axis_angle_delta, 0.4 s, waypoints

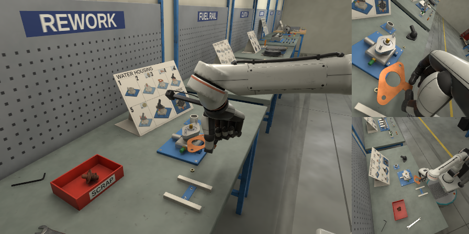R 539 -13 995, -1 1 -100, 0 -100 -1, 5, tips 24 46 155, 26 83 157, 9 62 100, -14 57 90, -30 57 81. Base. Camera 349 588 1396, 44 -79 -43, -88 -48 0

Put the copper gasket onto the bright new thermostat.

position: 5.0 -11.8 0.8; rotation: -0.58 -0.40 -0.71 0.7; gripper: 0.0; thumb: 0.1 0.5 -0.2; index: 0.1 -0.4 -0.2; middle: 0.0 0.0 0.0; ring: 0.0 0.0 0.0; little: 0.0 0.0 0.0
base: 0.0 0.0 0.0
